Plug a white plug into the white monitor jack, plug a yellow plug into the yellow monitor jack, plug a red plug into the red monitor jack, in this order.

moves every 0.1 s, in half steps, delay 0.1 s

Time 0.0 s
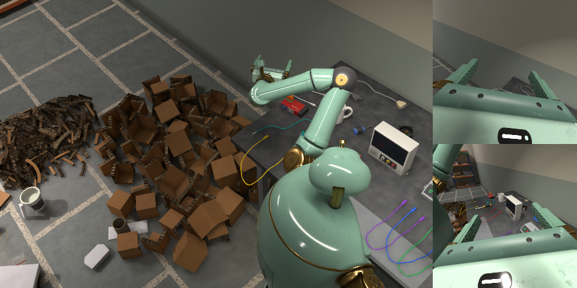C551 R654816431477514596594480526110e633859338 L526786583532507594595503468110e577762522

hold
B500502503
B500505511
B499511521
B499517532
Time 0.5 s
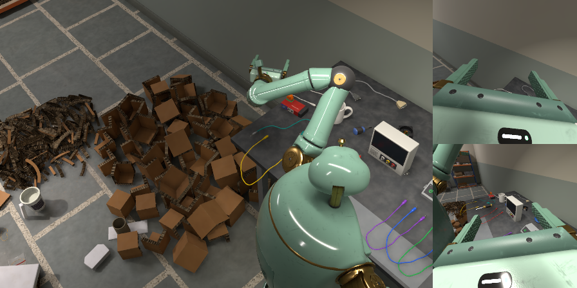C551 R653816436474513596594480529110e634859344 L520786584529507596596504471110e573762525

R496498505 L496502505 B498521542
B498526552
B497531561
B497533566
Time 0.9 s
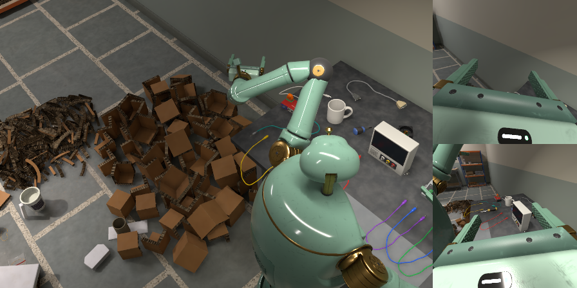C551 R646816459462513591589480540110e639859362 L496786590517507598598504483110e559763536

B496536572
B496539576
B495541579
L496502501 B495541580
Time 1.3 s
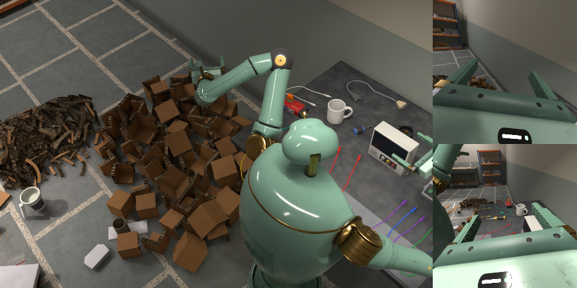C551 R628816497443513581578480559110e642859399 L453786592495507600600504505110e527762552

B496541581
B496540579
B496537573
B496536570
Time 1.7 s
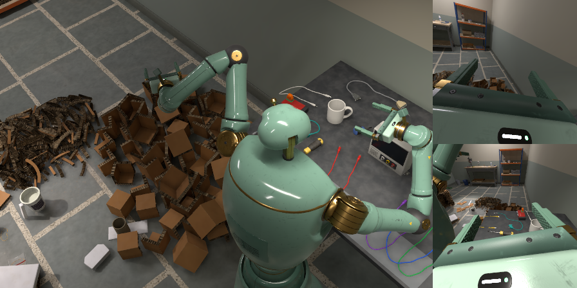C551 R599816533426514565562480575110e636859440 L407786584472507596596503528110e488762562

B497532564
B497528556
B498524546
B499519536
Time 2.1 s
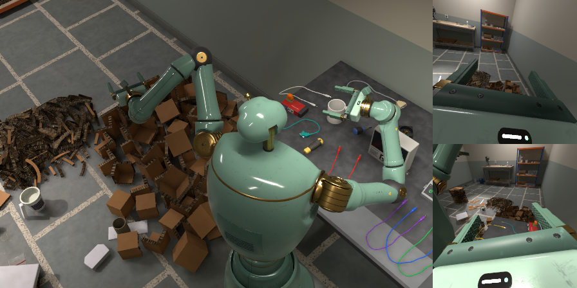C551 R572816554415514551548480585110e624859472 L373786570455507589589503545110e456762563

B499513526
R503500498 B499508515
B500503507
B502500509
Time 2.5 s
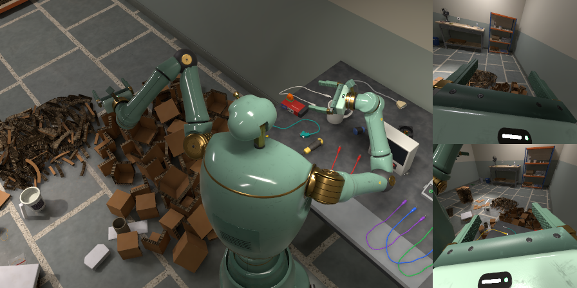C551 R561816561412514545542480588110e617859484 L361786563449507586586503551110e442762562

B505499519
B507498531
B509498543
B511498552
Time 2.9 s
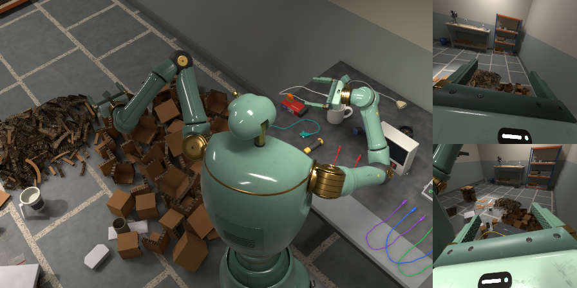C551 R554816568408514537534480592110e616859498 L355786554442507581581503558110e435762559

B513498562
B514498569
B515499574
B516499577
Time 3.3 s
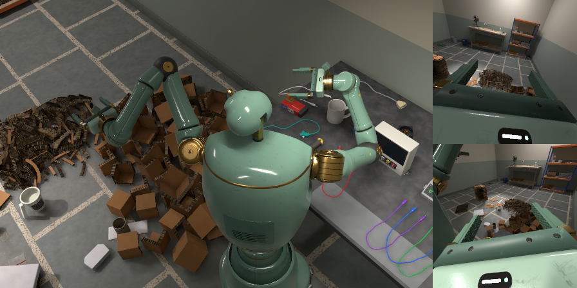C551 R538816581403514521518480596110e612859518 L344786533429507570570503571110e424762553

B517498580
B517498578
B516498576
B515498571
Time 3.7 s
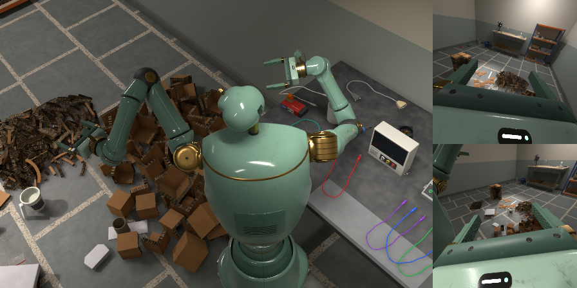C551 R512816594401514498495480598110e599859550 L335786502415507552552503585110e408762540

B514498565
B513499559
B510499549
B508499539
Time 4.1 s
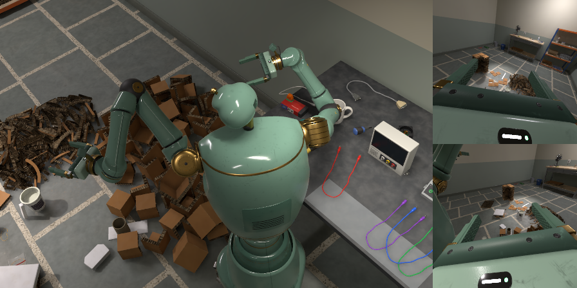C551 R490816600403514479477480595110e583859574 L334786476406507535535503594110e397762527

B506499527
B503499516
hold
hold
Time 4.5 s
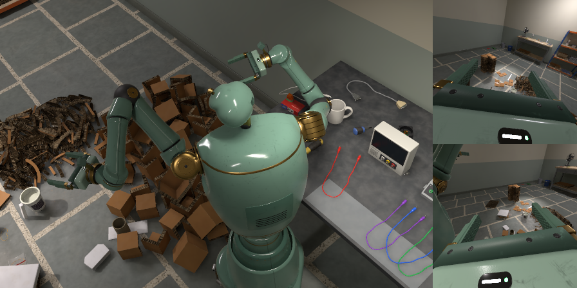C551 R481817601405514472470480593110e574859584 L334786466404507528528504596110e394762520

hold
hold
R505502506499506498500
R509504515496514498491
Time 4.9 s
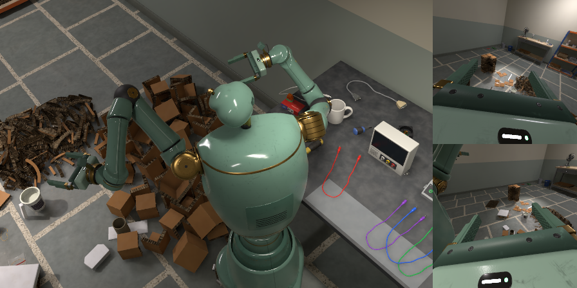C551 R481816601405514473470480593110e574859584 L334786466404507528528503596110e393762520

R517510528492528496500
R525518542489540496483
R533522553487550493500
R537524557485554491491e540508474
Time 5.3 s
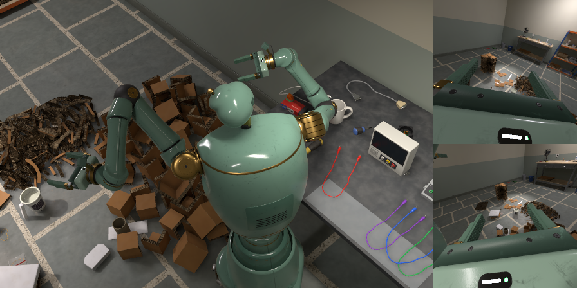C551 R486820608401516495493487599093e580861580 L334786466404507528528503596110e394762520

R538524559485558491500e534506476
R540524560485558491492e530502479
R541524559485558491500
R543526558484558492492
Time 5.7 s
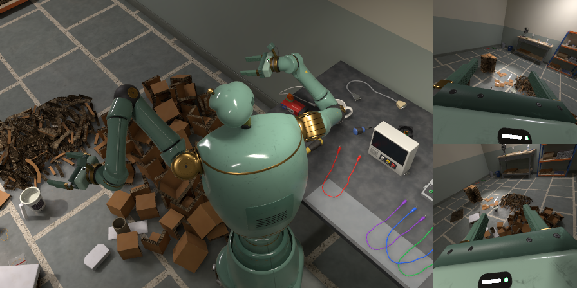C551 R494825621409523533533497594076e587862575 L334786466404507528528503596110e394762520

R545528558484558492500
R547526557485558491491
R540522548488550491500
R534518540489542493500
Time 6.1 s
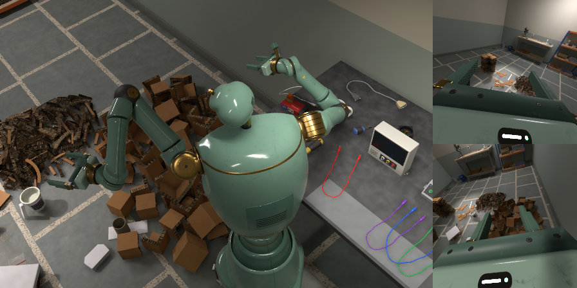C551 R503830633431533564569504572059e591860575 L334786466404507528528503596110e393762520

R529516533489536493492e537426522
R524512527491532495500e567374524
R524510522494526495500e565364515
R524510517493520498500e542372508
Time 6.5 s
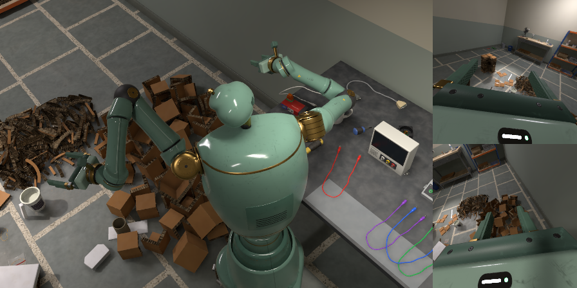C551 R508833640450540577585505553051e597845579 L334786466404507528528503596110e393762520

R521508517493518498500e525376506
R522508516493520498500e511384504
R522508516493520498492e500392503
R526512518493524498500e485396504
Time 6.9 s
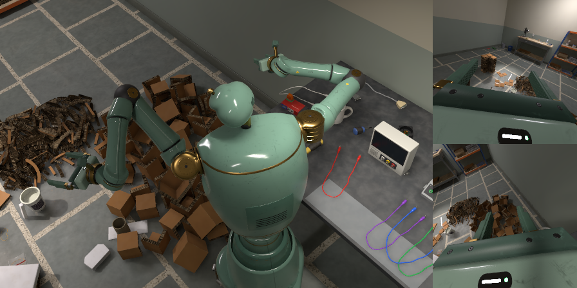C551 R512835644461544581591505541051e603820580 L334786466404507528528503596110e394762520

R532516521491530495500e475408510
R537514525489536493500e469436512
R541520524488542494491e461456518
R547526524485550494500
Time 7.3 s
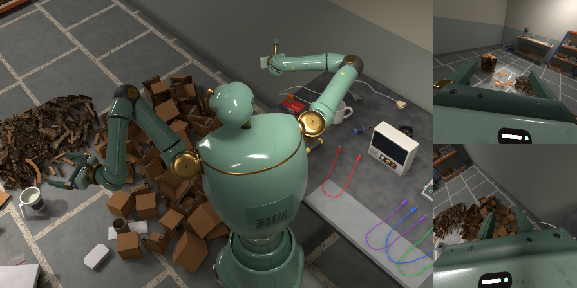C551 R519838649482550585598504519034e599802582 L334786466404507528528503596110e394762520

R556530523485556494500
R558532516486558498500
R560534509488558507500
R561536503491560512500
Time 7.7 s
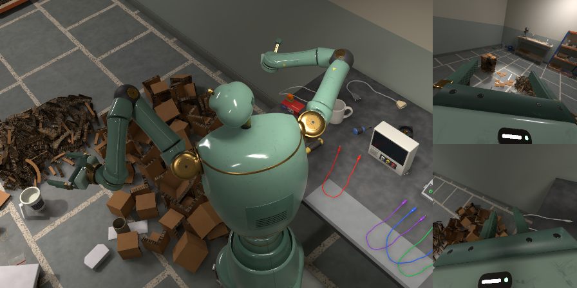C551 R531845654516558580598503478034e590797586 L334786466404507528528503596110e394762520

R560538496491558512497
R561538490491558512500e476492508
R563538484493560513500e482492506
R564538481493560513500e489502506
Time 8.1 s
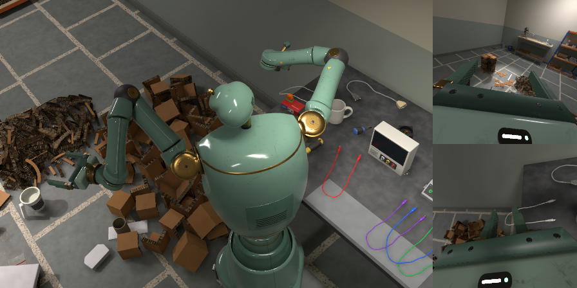C551 R544853653541565564579509439031e586797589 L334786466404507528528503596110e394762520

R562542479493558513500e496516505
R561538480493558513500e499520506
R560538479493558513500
R558538480493558513500
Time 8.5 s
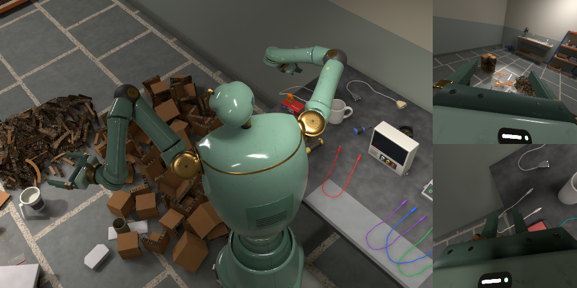C551 R557861649557573538545512411031e585800590 L334786466404507528528503596110e394762520

R558538480493558513500
R555538480493556513500
R554538481494558515500
R554538481495558514500
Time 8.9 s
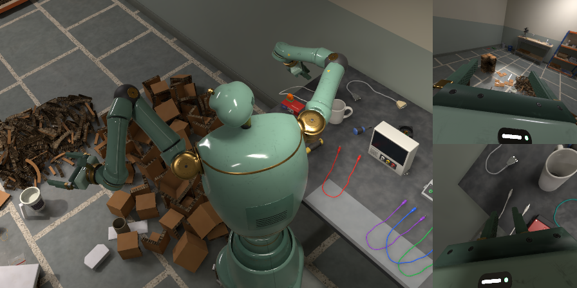C551 R570870645559580508502509400031e586805590 L334786466404507528528503596110e393762520

R551538483494556512500
R547540486493556513500
R545546490494550512500
R548554496497536510500
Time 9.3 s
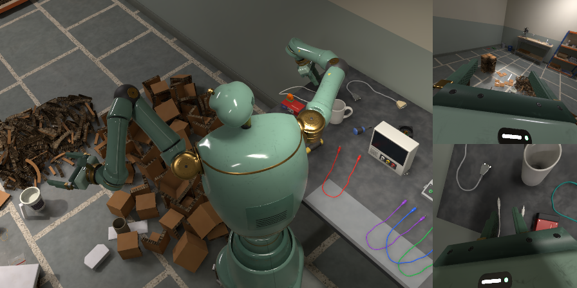C551 R581879642549585481460503409031e588812591 L334786466404507528528503596110e393762520

R547558502499522506500
R543558507
R537552509
R523536507
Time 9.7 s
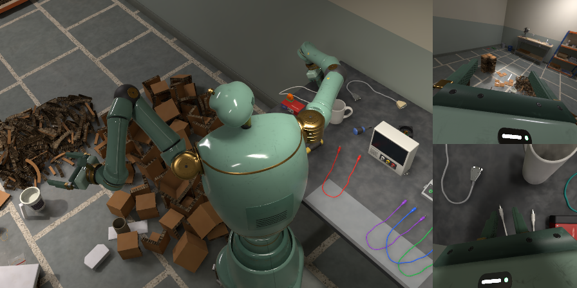C551 R591891643542586473447500415031e587821591 L334786466404507528528503596110e393762520

R511520504
R504508502
hold
hold
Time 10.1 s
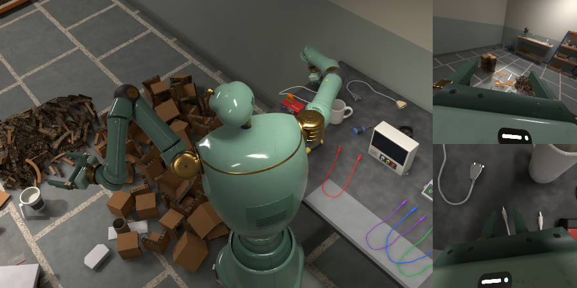C551 R593896644543587474447500415031e586824591 L334786466404507528528503596110e393762520

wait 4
R500498500
hold
hold
R501508502500498500497
R504520502500498500490
R507534502500498500500
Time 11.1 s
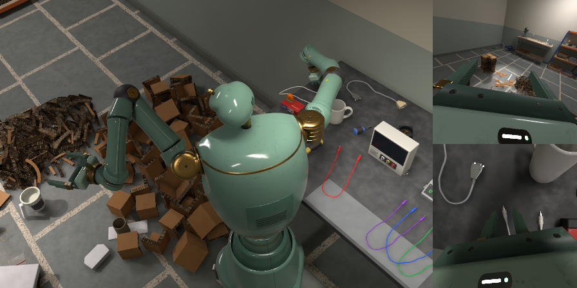C551 R593896644543587474448500415028e586825591 L334786466404507528528503596110e393762520

R507540502
R504534502500498500500
R501524502
R500512500
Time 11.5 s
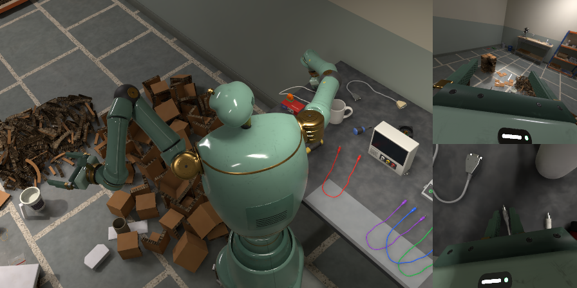C551 R594904644543586474449500414021e583830592 L334786466404507528528503596110e393762520

hold
hold
R500498500501500502479
hold
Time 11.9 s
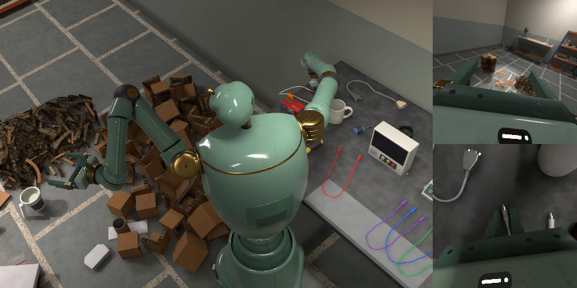C551 R594905645543586474449500414021e582831592 L334786466404507528528503596110e393762520

R500500500500500500500
hold
hold
hold
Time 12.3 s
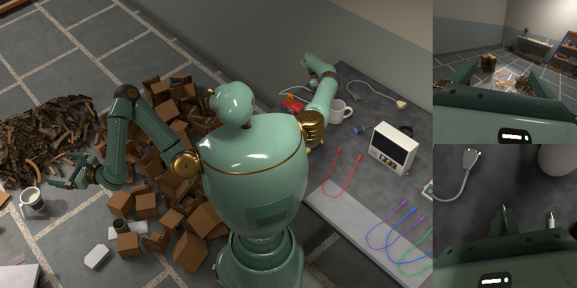C551 R594905645543587475449500414010e582831592 L334786466404507528528503596110e393762520

R502488499
R500474497
R499450498
R496432495
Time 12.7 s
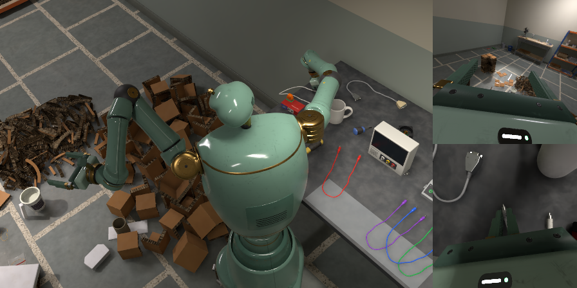C551 R594903645543587475449500414010e584829592 L334786466404507528528503596110e393762520

R489418489
R480414480498496501500
R465418469497478500500
R454426460499456498500
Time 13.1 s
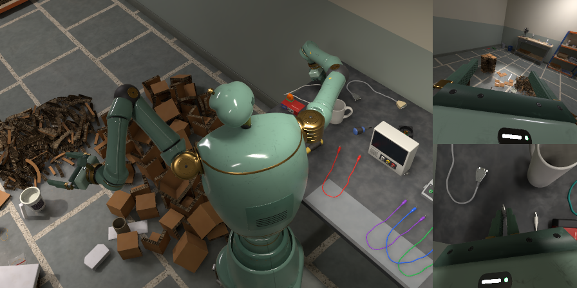C551 R592886643543587476451500413010e590818589 L334786466404507528528503596110e393762520

R439436451499446498500
R430446443498446501500
R435458446497452500500
R444466455497460500500
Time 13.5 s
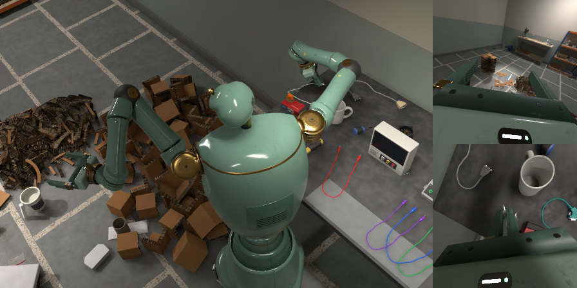C551 R579872633549587493485501401010e599809583 L334786466404507528528503596110e393762520

R460478468497472500500
R475486481498482501500
R488494491
hold
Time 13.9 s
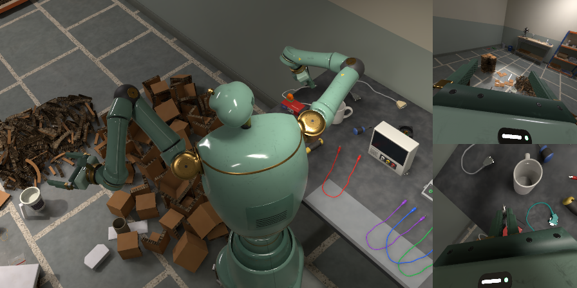C551 R571867626550587504507500400010e601805581 L334786466404507528528503596110e393762520

R499500498
hold
hold
hold
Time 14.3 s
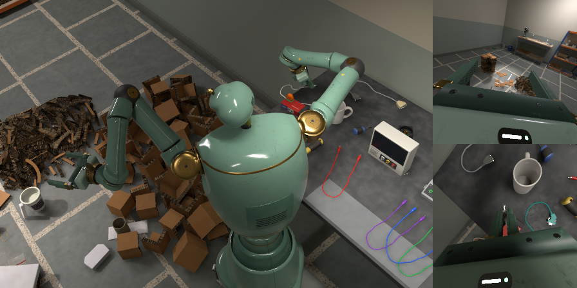C551 R570867625550587504508500400010e601805581 L334786466404507528528503596110e393762520

hold
hold
hold
hold
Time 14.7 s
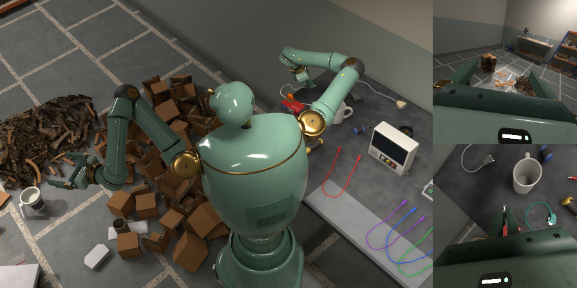C551 R570867625550587504508500400010e601805581 L334786466404507528528503596110e393762520

hold
hold
hold
hold
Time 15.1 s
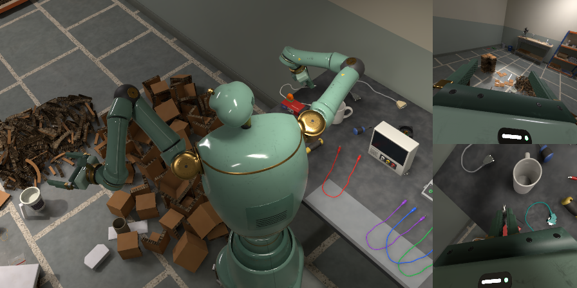C551 R570867625550587504508500400010e601805581 L334786466404507528528503596110e393762520

hold
hold
hold
hold
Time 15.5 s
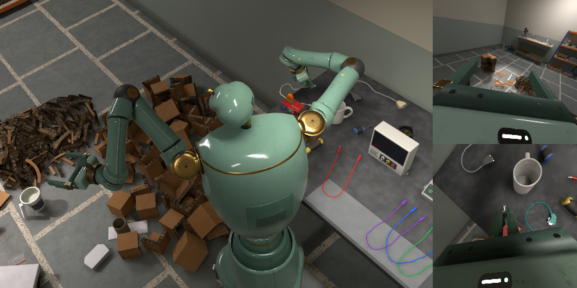C551 R570867625550587504508500400010e601805581 L334786466404507528528503596110e393762520

hold
hold
hold
hold
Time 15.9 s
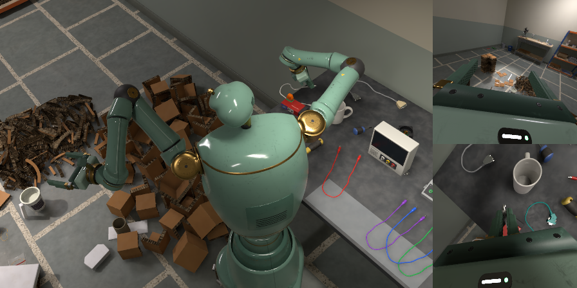C551 R570867625550587504508500400010e601805581 L334786466404507528528503596110e393762520

hold
hold
B498501496
B494505486
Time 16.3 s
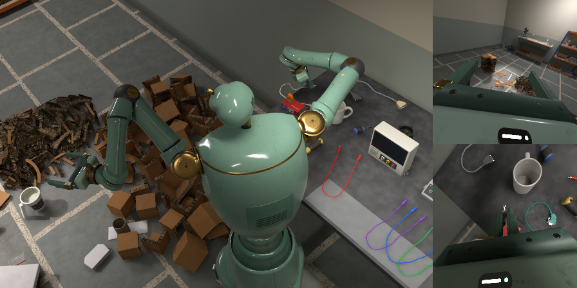C551 R570867625550587504508500400010e601805581 L334786466404507528528503596110e393762520

B490510472
B485514459
B481518447
B478522439
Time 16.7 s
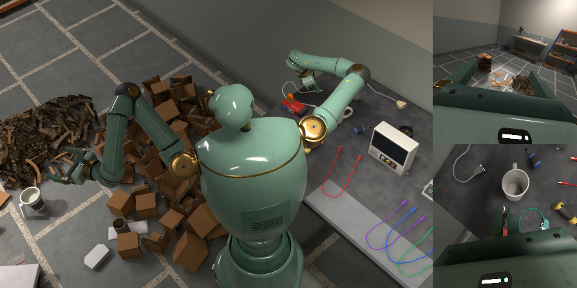C551 R578867615550587500500500400010e606805568 L331786474407507535535504593110e394762523

B475525430
B473526426
B472527424
B472527424
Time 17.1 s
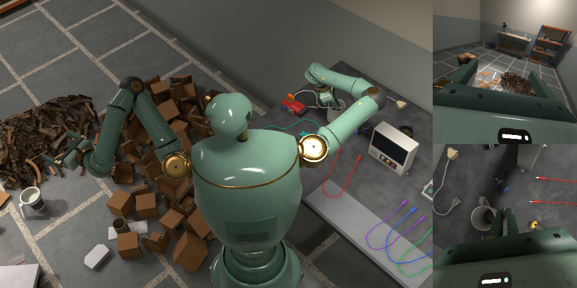C551 R596867584549587490480500402010e613805533 L325786495415507553553503585110e397762531

B474526427
B476524433
B478521441
B481517450
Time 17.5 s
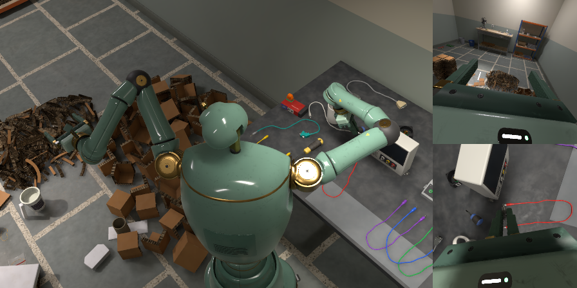C551 R608867544545587479458500409010e613805487 L324786521430507571572503570110e403762540

B486513461
B491508475
B495504489
hold
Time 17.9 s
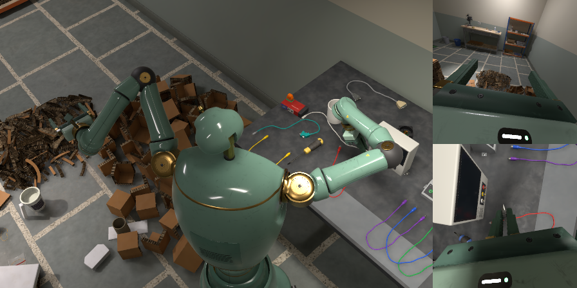C551 R610867527543587475449500414010e610805473 L326786532438507578578503562110e405762542

hold
hold
hold
hold
R503502500500494500500
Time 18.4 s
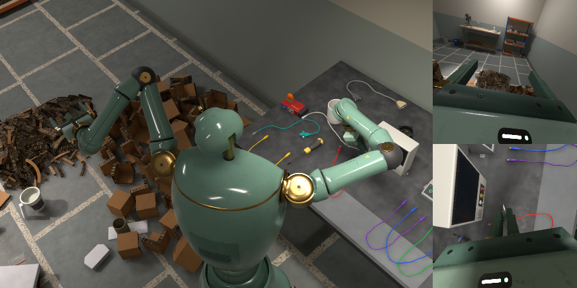C551 R610867526543587474449500414010e610805472 L326786532438507578578503562110e405762542

R507508499500484500500
R514514502500470500500
R520520502500460500500
R524526502502450499500
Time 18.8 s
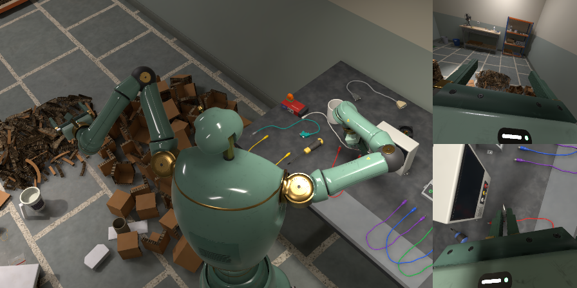C551 R612869527546587481463499407010e611806470 L326786532438507578578503562110e405762542

R525528503503442500500
R526528505501440502500
R525530506500442500500
R524530504502442499500
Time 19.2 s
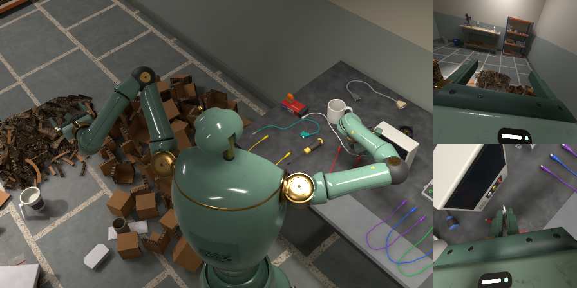C551 R618875528549587501504499400010e613810461 L326786532438507578578503562110e405762542

R522530506503440500500
R522528506503440500500
R519530505503442500500
R516530505503452500500
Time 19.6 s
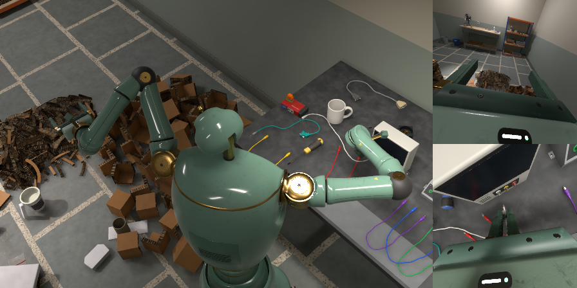C551 R623882529544587523546500411010e614815449 L326786532438507578578503562110e405762542

R516532505500464500500
R519538508500482500500
R519544511
R516542511
